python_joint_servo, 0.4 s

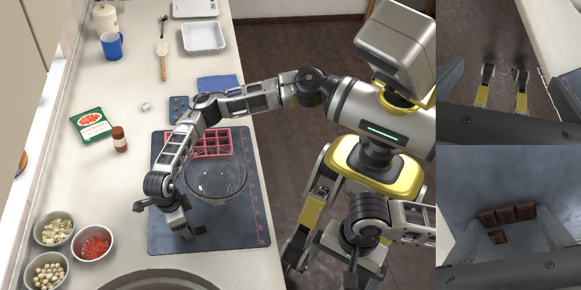R joints 61 55 -60 76 -94 99 -125, 455 -363 20, -20 16 -97, -62 -78 0, 71. L joints 109 20 -91 83 -73 97 -116, 462 56 228, 0 0 -100, 0 -100 0, 110. Torso joints 399. Base. Camera 913 60 1011, -56 -38 -73, -56 83 0
right.servo_j([1.064, 0.966, -1.054, 1.322, -1.649, 1.736, -2.173])
right.gripper.move(0.071)
left.servo_j([1.901, 0.345, -1.596, 1.451, -1.270, 1.693, -2.020])
left.gripper.move(0.110)
torso.move(0.399)
base.move(0.000, 0.000, 0.000)

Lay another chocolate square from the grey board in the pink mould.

right.servo_j([1.126, 0.877, -1.068, 1.088, -1.666, 1.779, -2.309])
right.gripper.move(0.070)
